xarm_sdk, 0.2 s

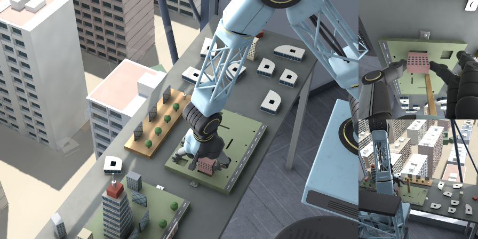R 494 107 74, 2 -24 -97, 100 -6 4, 45, tips 0 -36 175, 30 95 177, 0 33 177, -30 95 177. Base. Camera 99 1195 1466, 28 -63 -72, -91 -41 0
arm.set_servo_cartesian([493.6, 106.8, 74.0, 177.8, 14.1, 86.1])
arm.set_gripper_position(252)
arm.move_thumb(0.0, -35.9, 175.3)
arm.move_index(30.3, 94.7, 176.5)
arm.move_middle(0.0, 32.5, 177.5)
arm.move_ring(-30.3, 94.7, 176.5)
base.move(0.0, 0.0, 0.0)

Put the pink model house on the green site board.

arm.set_servo_cartesian([494.8, 106.3, 69.7, 177.4, 13.8, 86.0])
arm.set_gripper_position(171)
arm.move_thumb(0.0, -28.8, 173.7)
arm.move_index(30.3, 94.3, 176.7)
arm.move_middle(0.0, 20.9, 174.8)
arm.move_ring(-30.3, 94.3, 176.7)
